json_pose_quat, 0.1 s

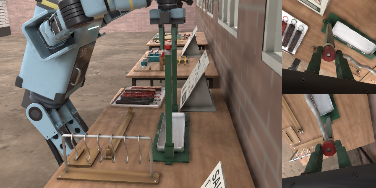R 547 -442 427, 0 0 -100, 99 -16 0, 27. L 547 12 430, 0 1 -100, 30 -95 -1, 27. Base. Camera 617 -1490 576, -15 95 -29, 99 15 -4
{"right": {"position": [0.547, -0.442, 0.427], "rotation": [0.000, -0.762, -0.648, -0.002], "gripper": 0.027}, "left": {"position": [0.547, 0.012, 0.430], "rotation": [0.004, -0.989, -0.151, -0.002], "gripper": 0.027}, "base": [0.000, 0.000, 0.000]}

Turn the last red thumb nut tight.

{"right": {"position": [0.546, -0.442, 0.427], "rotation": [0.000, -0.890, -0.456, -0.002], "gripper": 0.000}, "left": {"position": [0.546, 0.012, 0.430], "rotation": [0.006, -0.997, 0.076, 0.001], "gripper": 0.000}}
